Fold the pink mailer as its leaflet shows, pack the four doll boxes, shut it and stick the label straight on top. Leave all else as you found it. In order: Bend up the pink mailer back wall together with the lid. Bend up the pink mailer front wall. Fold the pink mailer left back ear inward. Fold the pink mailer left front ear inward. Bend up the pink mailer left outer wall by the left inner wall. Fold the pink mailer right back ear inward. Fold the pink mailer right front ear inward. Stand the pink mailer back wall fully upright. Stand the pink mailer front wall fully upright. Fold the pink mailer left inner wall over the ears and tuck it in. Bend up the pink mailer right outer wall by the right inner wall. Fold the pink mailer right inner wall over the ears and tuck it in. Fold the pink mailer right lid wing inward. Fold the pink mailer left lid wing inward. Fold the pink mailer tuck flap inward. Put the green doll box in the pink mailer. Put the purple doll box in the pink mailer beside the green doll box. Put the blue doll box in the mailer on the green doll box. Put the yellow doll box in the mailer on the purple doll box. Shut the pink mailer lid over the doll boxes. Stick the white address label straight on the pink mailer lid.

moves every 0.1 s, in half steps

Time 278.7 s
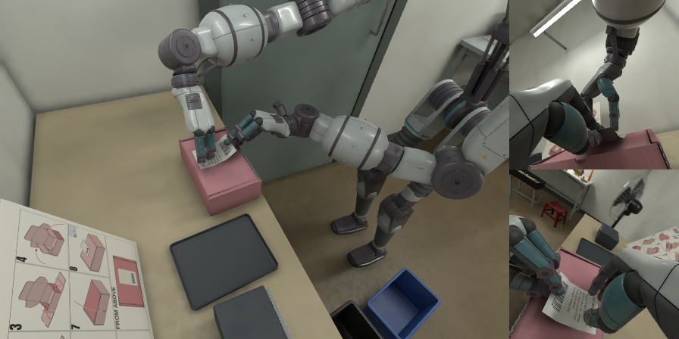C549 R475642387501600498531498405026t521535654i530581655m506581655e547583483 L492641398419545462527585545000t521449652i525435654m509444578e646641376

R500530500
R500528500
R500520500
hold
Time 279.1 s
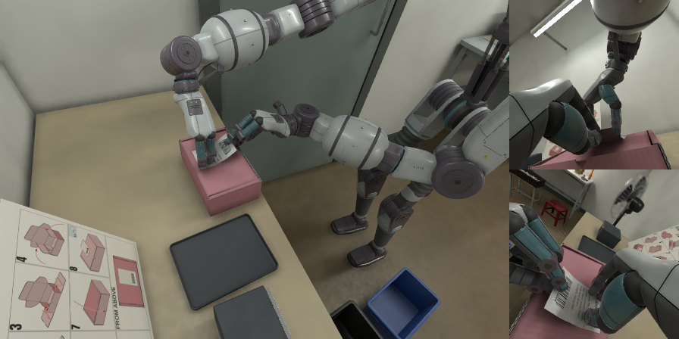C549 R475645387500600499531499405025t521535653i530581655m506581655e548584482 L492641398419545462527585545000t521449652i525435654m509444578e646641376

hold
hold
hold
Rm500501500 L497496499t503489496i502510496
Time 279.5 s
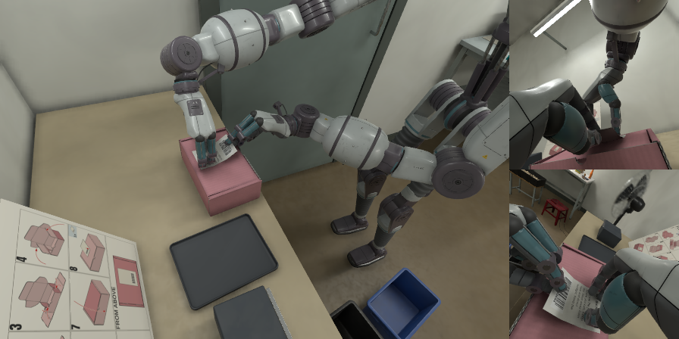C549 R475645386500600499531499405026t521535653i530581655m506581655e548584482 L493641398419545462527585545000t521449652i525435654m509444578e646641376

L497494497t501496499i501503499
L496492495t500501500i500499500
L496492495
Rt500499500 L496494495
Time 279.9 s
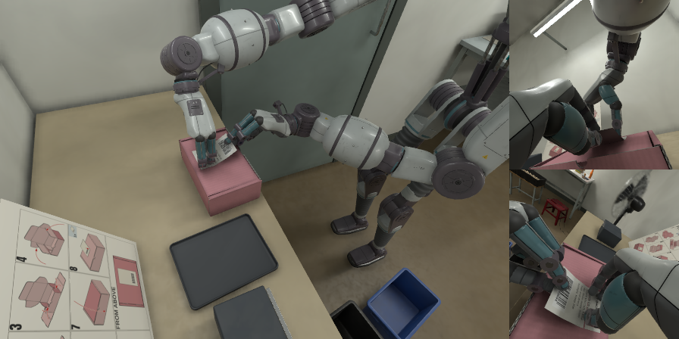C549 R475645387500600499531499405025t521535653i530581655m506581654e548584482 L492640398419545462527585545000t521451653i525433654m509444578e646641376

L496494495
L496494495t499501500i499498500
L496494495t499505500i499494500m500500502
Lt499511500i499489500m500501506
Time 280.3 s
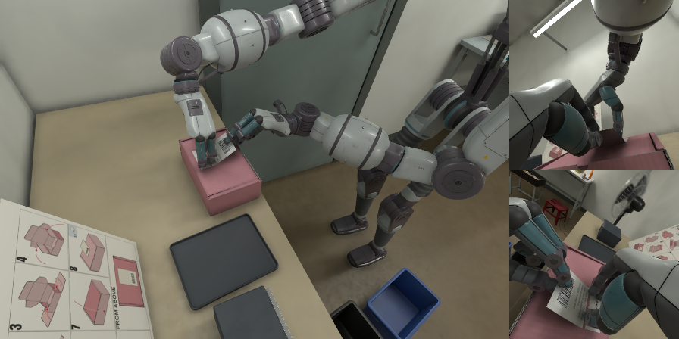C549 R475645386500600499531499405026t521535653i530581655m506581654e548584482 L492639397419545462527585545000t522453653i525431654m509444579e646641376

Lt499512500m500501505
Lt499510500i499494501m500501508
L497500499t500507500m500499505
Lm499499505
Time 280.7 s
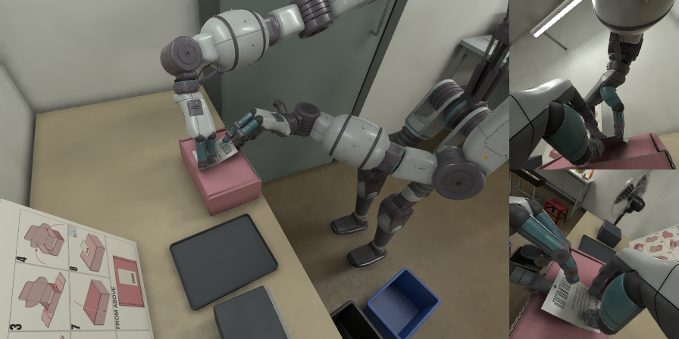C549 R475645386500600499531499405026t521535653i530581655m506581654e548584482 L492639397419545462527585545013t520466653i523421655m509445587e646641375

Lt501501500m500500503
Rt500500501 Lt501499500m500500503
Lt501498500m500500502
Lt502497500m500500502
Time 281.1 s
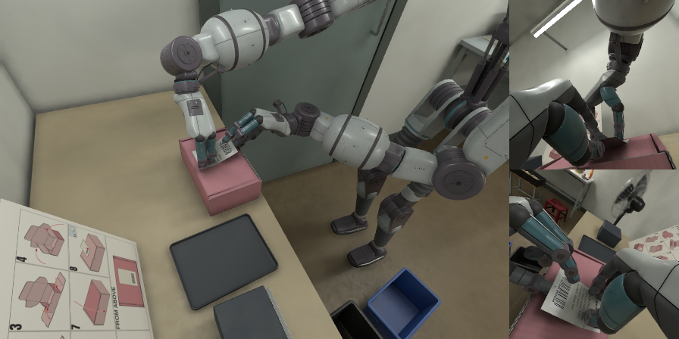C549 R475645386500600499531499405026t521535653i530581655m506581654e548584482 L492639397419545462527585545013t520467653i523421655m509445591e646641375

Lt502496500
Lm500501501
Lt501497500
Lt501498500
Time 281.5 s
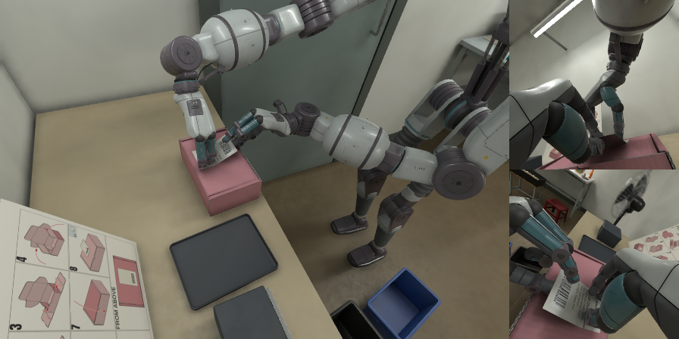C549 R475645386500600499531499405026t521535653i530581655m506582655e548584482 L492639397419545462527585545009t521463653i523422655m509446593e646641375

Rt500499500
L500502500
L503502501
L503502503
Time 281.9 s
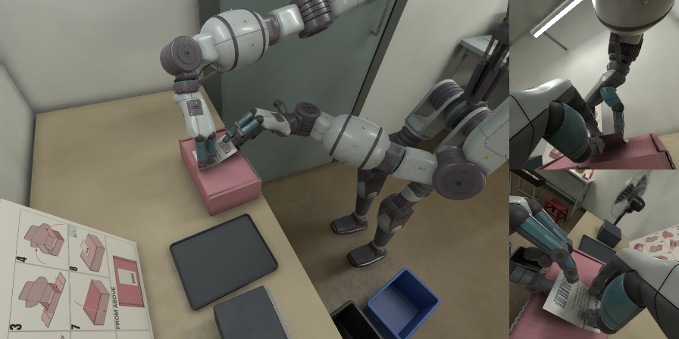C549 R475645386500600499531499405026t522535653i530581655m506581654e548584482 L492639397419545462527585545008t522462653i523422655m509446593e646641375

L503500503t500499500
L504500505
L506500504
Rt499499501
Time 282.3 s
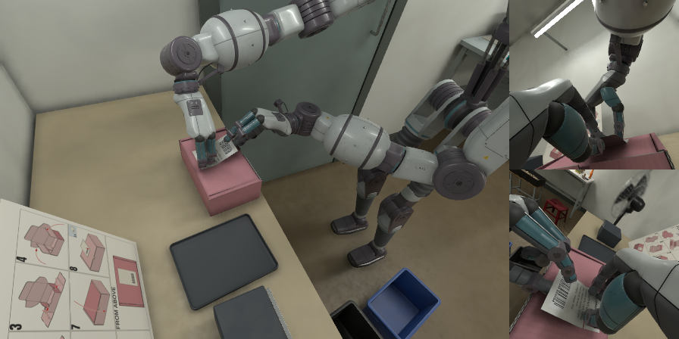C549 R475645386500600499531499405026t522535653i530581655m506581654e548584482 L493639398419545462527585545009t522463654i523422655m509446593e646641376

hold
Rt498499501 Lt499500500
hold
hold
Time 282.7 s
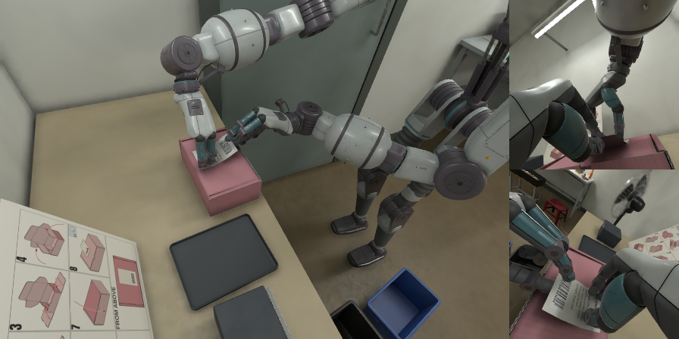C549 R475645386500600499531499405026t522535654i530581655m506582655e548584482 L494638398419545462527585545008t521462653i523422655m509446593e647642376

hold
Rt498499500
L495504498
hold
Rt498499500
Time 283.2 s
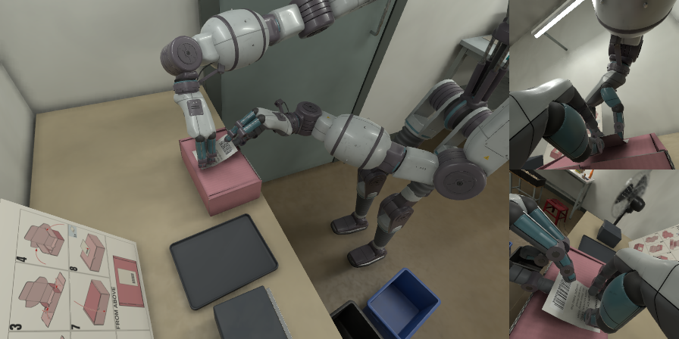C549 R475645386500600499531499405026t522535654i530581655m506582655e548584482 L493639398419545462527585545008t521462653i523422655m509446593e647641376

hold
hold
Rt498499500 L501502502
L505502502
L508504503
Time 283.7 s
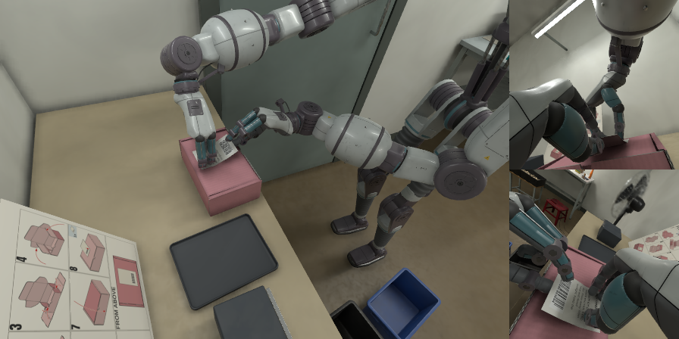C549 R475645386500600499530499405026t522535653i530581655m506582655e548584482 L495639398419545462527585545008t521462653i523422655m509446593e647642376

L506504504
L506502504
L506500504
L506502504
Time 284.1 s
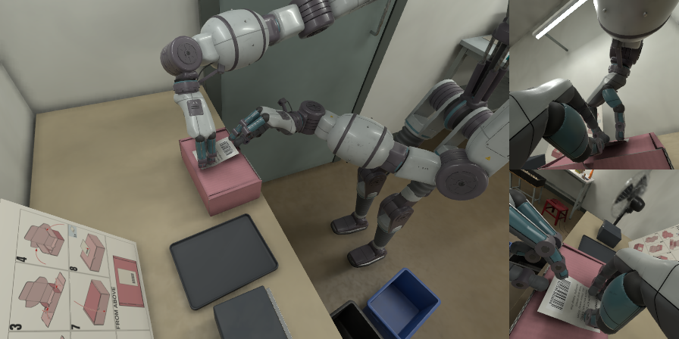C549 R475645386500600499530499405026t522535653i530581655m506582655e548584482 L497638399419545462527585545008t521462653i523422655m509446593e649642376

Rm500499500 L511502506
L525498514e517506495
Rt497499500 L541494520
L550490527
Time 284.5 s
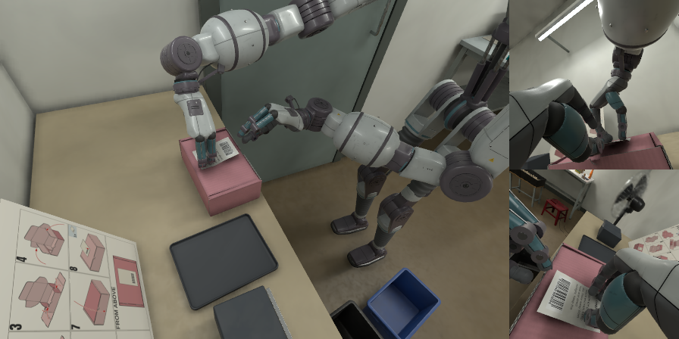C549 R475645386500600499530499405026t522534653i530581655m506581654e548584482 L504637403419545463527585545008t521462653i523422655m509446593e653643376

L548488528
L528494517
Rm500501500 L507500506
L497504499
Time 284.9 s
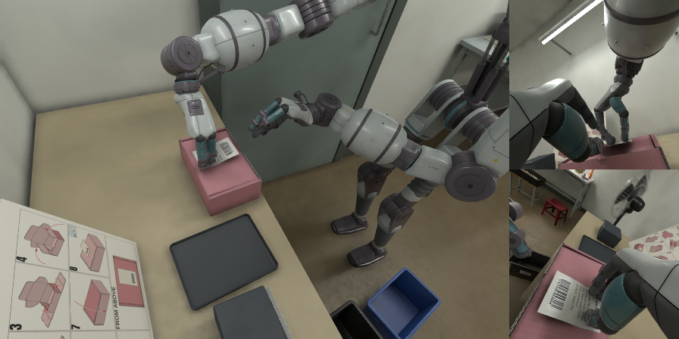C549 R475645386500600499530499405026t521535653i530581655m506581654e548584482 L509636406419545462527585545008t521462653i523422655m509446593e658645377

hold
hold
R502498504 L511494489t500501500i500499500
R509482505 L524486479
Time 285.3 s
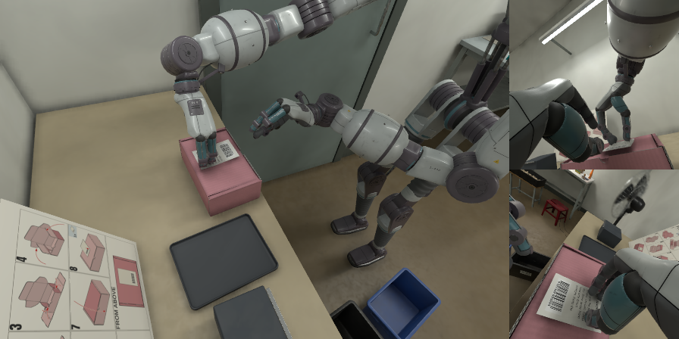C549 R476644387500600499530499405026t519534653i530581655m506581654e548585483 L511635404419546462527585545009t521463653i523421655m509446593e659645376

R528476515t500499500 L533478476t500505500i499496500
R547484524t502500500 L536478477t500501500i500499500
R545508525t502501500e515524552 L537482479t500503500i499497500
R528522517e510516530 L534482477t500501500i500499500
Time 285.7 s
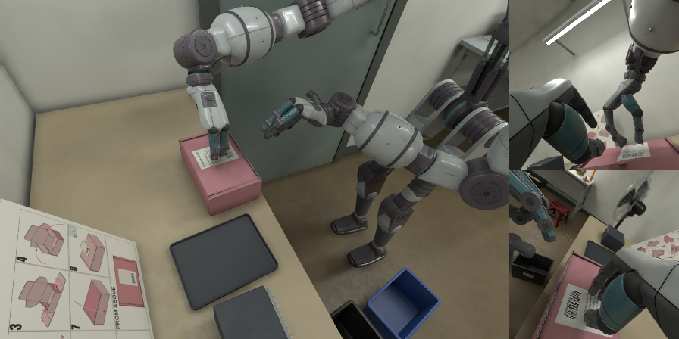C549 R484642391500600498530498405026t521534653i530581655m506581654e550589494 L519629400419545463527585545013t521466653i523419655m509446593e666645371

R510528504 L531482475t500504500i499496500
R503540501 L533488474t501500500i500499500
R500524500 L531482475t501503500i500497500e527498470
L530484477t500506500i499494500
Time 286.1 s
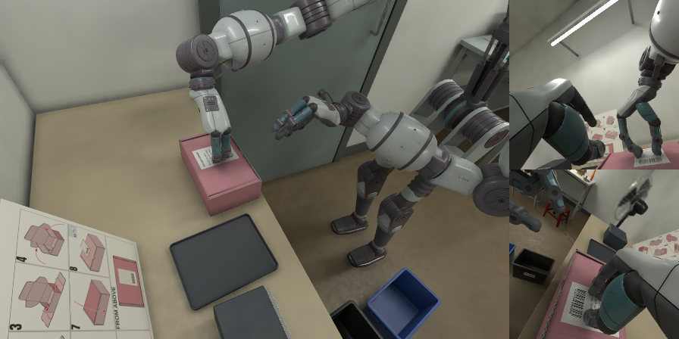C549 R484645391500600498530499405026t521535653i530581655m506581654e551590495 L526625394419545463527585545017t522468653i523416655m509446593e672645366

L518494486t500508500i499493500
R500516500
R500498500
R503482503
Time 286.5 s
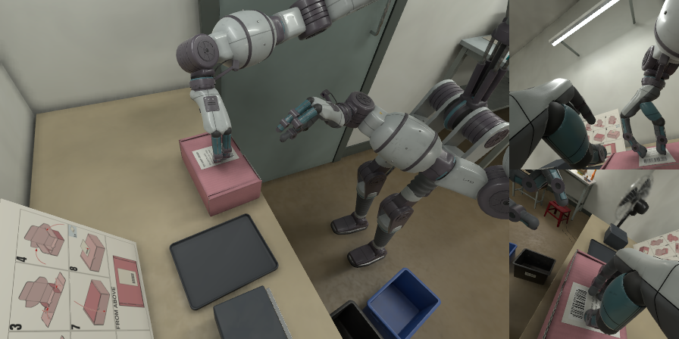C549 R485645392500600499531499405026t521535653i530581655m506581654e551591495 L527625393419546463527585545027t521475653i522410655m509446593e675645364

R522474512
R539480521
R538506519
R522524511
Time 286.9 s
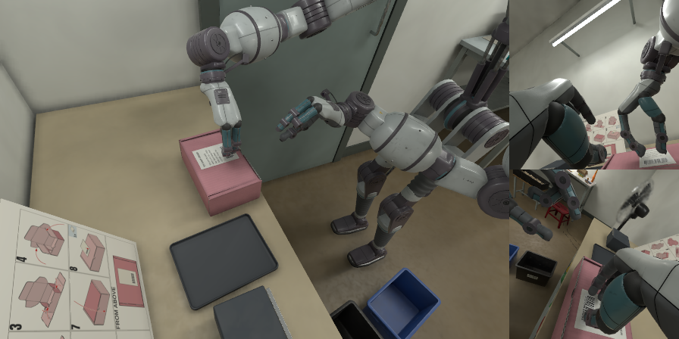C549 R491643395500600498530498405026t521535653i530581655m506581654e553593503 L527624393419545463527585545027t521475653i522410655m509446593e675645364

R506532504
R500534500
R500522500
hold
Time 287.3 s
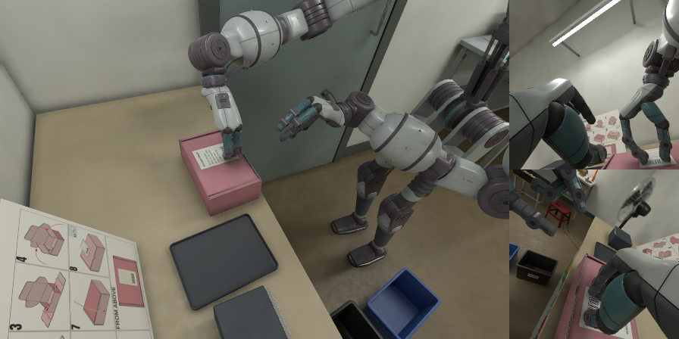C549 R492646395500600498530499405026t521535653i530581655m506581654e554595503 L527624393419545462527585545027t521475653i522410655m509446593e675644364

hold
R500516500
R499500498
R497484497
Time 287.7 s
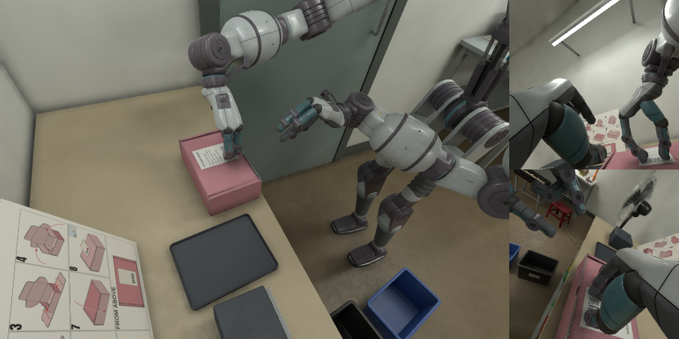C549 R492645395500600499531499405026t521535653i530581655m506581654e554595503 L527625393419546462527585545027t521475653i522410655m509446593e675645364

R480476489t501500501
R464478480t501500500
R452492472
R444498469
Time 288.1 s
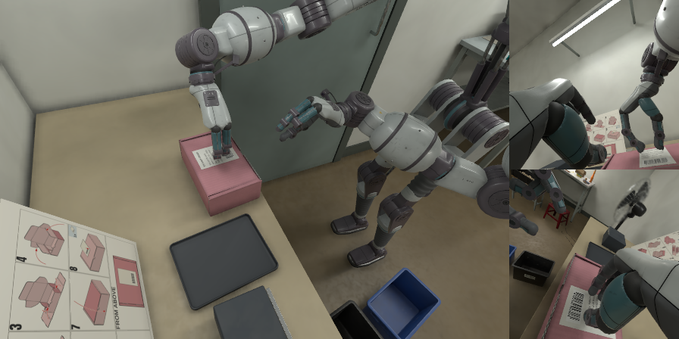C549 R483642391501600498531498405026t522535653i530581655m506581654e550590495 L527625393419545462527585545027t521475653i522410655m509446593e675645364

R440498468
R442500470
R459508478
R475518486
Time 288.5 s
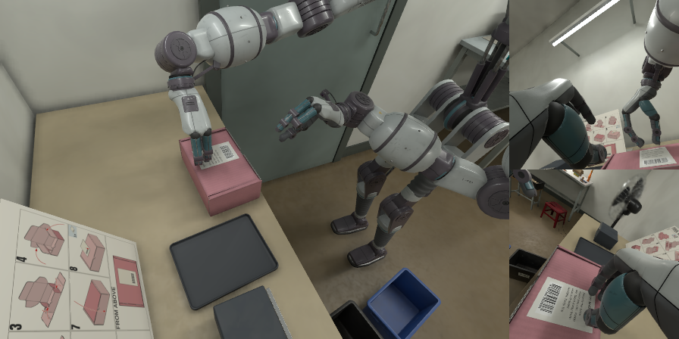C549 R473642385501600498531498405026t522535653i530581655m506581654e547582480 L527625393419545462527585545027t521475653i522410655m509446593e675645364

R487528495
R496528500
R500520500
hold
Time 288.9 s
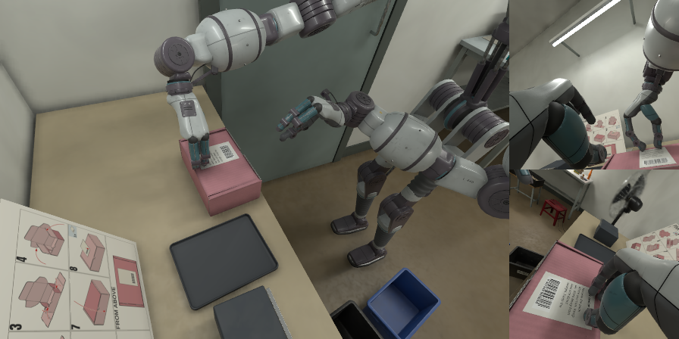C549 R471645385500600499531499405025t522535653i530581655m506581654e547580475 L527624393419545462527585545027t521475653i522410655m509446593e675644364

Rt499499501
hold
hold
hold
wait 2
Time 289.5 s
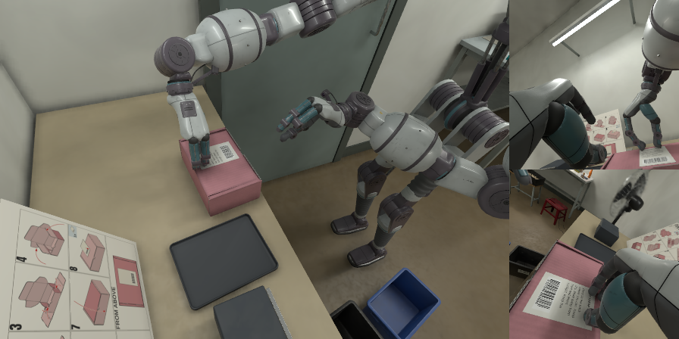C549 R472645385500600499531499405025t522535653i530581655m506581654e547580475 L528625393419545462527585545027t521475653i522410655m509446593e675645364

L497498499
L496496500
Rt499499500
hold
hold
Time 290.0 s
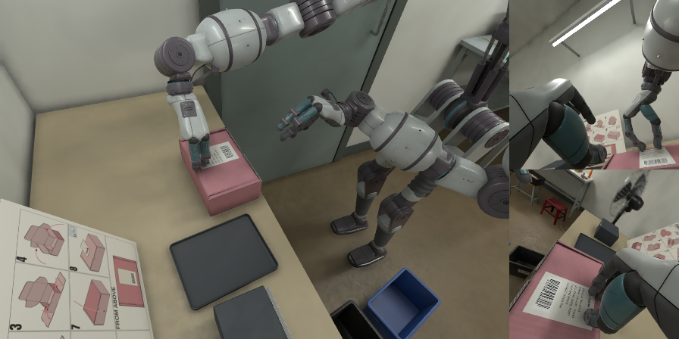C549 R472645385500600499531500405026t522535653i530581655m506581654e547580475 L527624393419545462527585545027t521475653i522410655m509446593e675645364

R500480504e496496521
R499444509497502499500t499496501i500502500m500502500
R496420521496508500500t500497500i500503500
R499426535497514499500t500499500i500502500 L503500501
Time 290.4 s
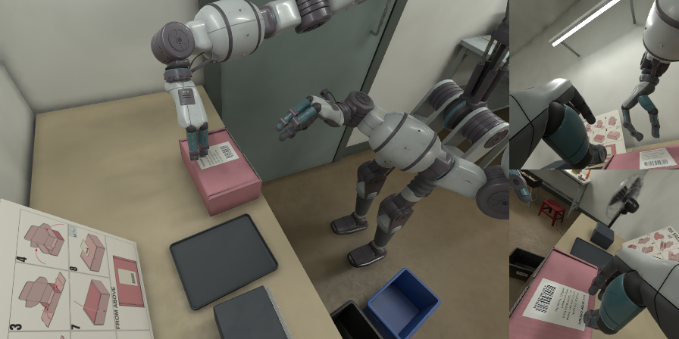C549 R471633387500600498527498404031t521532653i530583655m506583654e545580486 L527624393419545463527585545027t521475653i522410655m509446593e674645364

R501440545499516498500t501497500i500503500m500503500
R498442544500516500500t501499500i500501500m500501500
R496446543500516500500t500496500i500504500m500504500
R496448543499516498500t500499500i500501500m500501500
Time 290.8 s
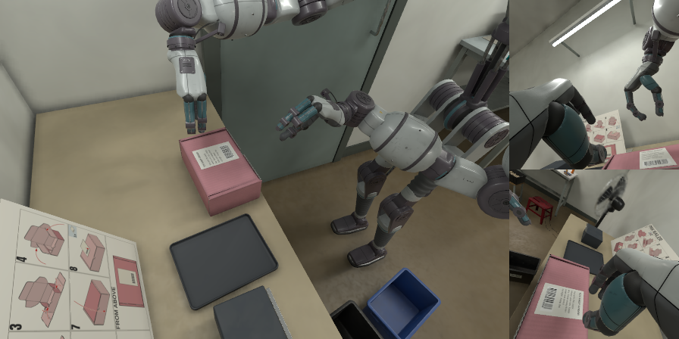C549 R471622396499600499516499401034t521530653i530585655m506585654e545579496 L527624393419545463527585545027t521475653i522410655m509446593e675645364

R496444543499518498500t500496500i500504500m500504500e497488557
R499446539499516498500t500496500i500504500m500504500
R500468526499510498500m500504500
hold
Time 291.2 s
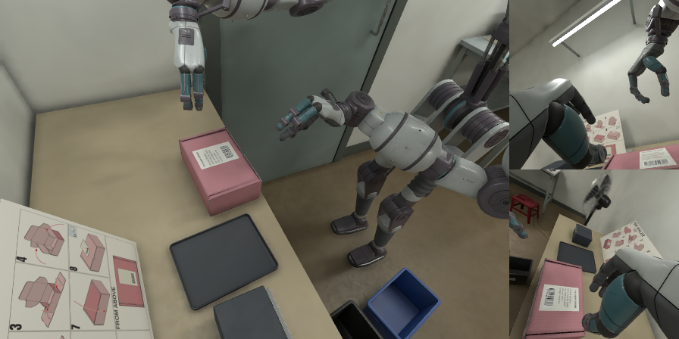C549 R470611404500600498505498400043t521526653i530590655m506590654e544577507 L527624393419545463527585545027t521475653i522410655m509446593e675644364

hold
hold
hold
hold
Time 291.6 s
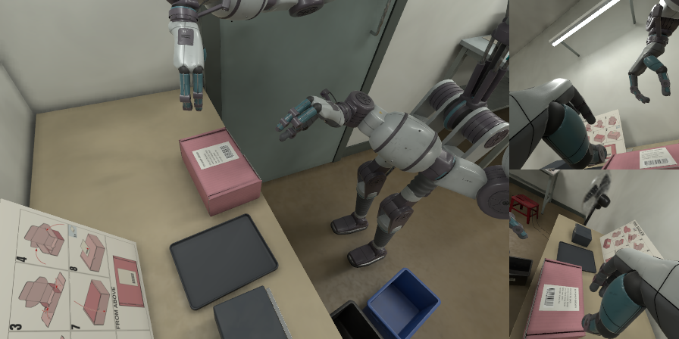C549 R470611404500600498505498400044t521526653i530591655m506591654e544577506 L527624393419545462527585545027t521475653i522410655m509446593e675645364

L503502501
R501502502 L505502502
hold
hold
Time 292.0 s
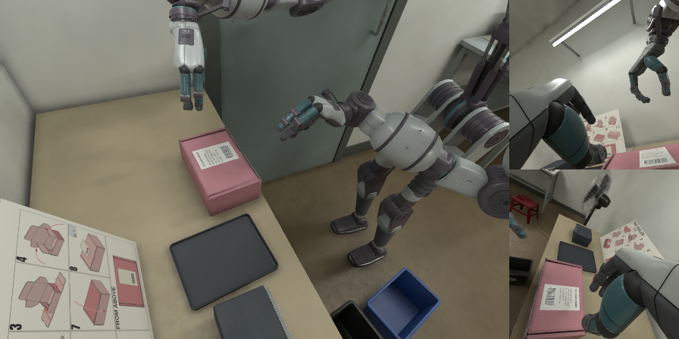C549 R470611404500600498505498400044t521526653i530591655m506591654e544578507 L528624393419545463527585545027t521475653i522410655m509446593e675645364

R500500500
hold
hold
hold
